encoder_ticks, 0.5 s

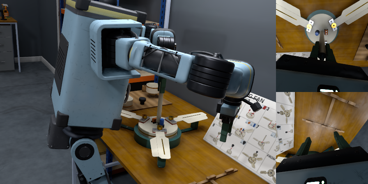R joints 103 73 -107 115 -96 77 -88, 381 -379 205, 0 0 -100, -76 -65 0, 74. L joints 96 12 -91 119 85 -91 101, 287 -9 250, 0 0 -100, 9 100 1, 20. Torso joints 506. Base. Camera -259 -1113 668, 34 88 -34, 94 -34 6
3219,2874,834,3358,960,2921,1051,74,3135,2186,1009,3397,3011,1018,3200,20,506,0,0,2048

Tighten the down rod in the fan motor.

3221,2876,835,3359,960,2922,1049,74,3154,2181,993,3390,3025,1036,2456,8,506,0,0,2048
